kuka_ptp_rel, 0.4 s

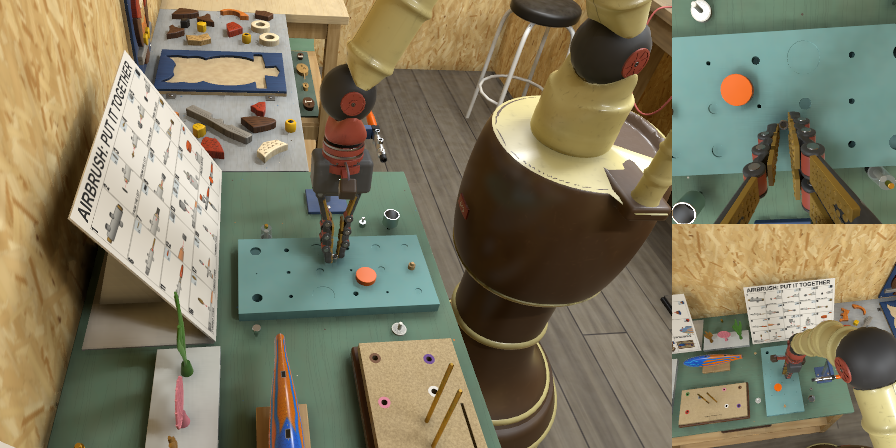R joints -19 21 26 104 18 27 91, 513 209 46, -1 15 -99, 100 3 0, 10. Torso joints 256. Base. Camera 635 854 713, -13 -72 -68, -99 9 10

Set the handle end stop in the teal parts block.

PTP_REL {A1 -9.88, A2 5.17, A3 -3.34, A4 -4.91, A5 -31.19, A6 11.54, A7 36.42}
GRIP(7.1)
